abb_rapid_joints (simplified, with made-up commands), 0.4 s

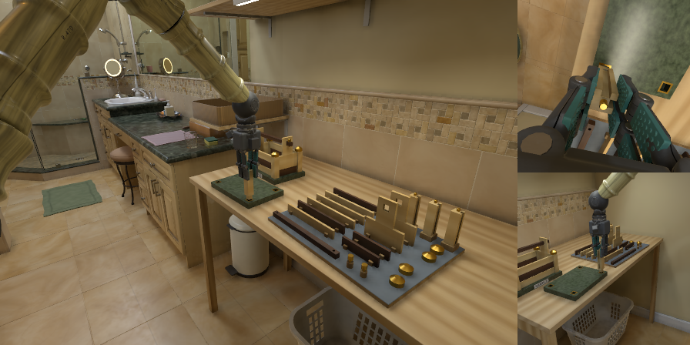R joints 136 10 -30 91 20 -47 -80, 732 -575 129, 0 0 -100, 61 -80 0, 23. Torso joints 574. Base. Camera -202 -610 491, 93 0 -36, -1 -100 -3
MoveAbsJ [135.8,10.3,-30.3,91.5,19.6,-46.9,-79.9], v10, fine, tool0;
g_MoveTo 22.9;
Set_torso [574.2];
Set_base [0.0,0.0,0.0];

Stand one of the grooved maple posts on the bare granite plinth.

MoveAbsJ [135.6,10.5,-30.1,91.3,19.4,-46.8,-80.3], v10, fine, tool0;
g_MoveTo 0.3;
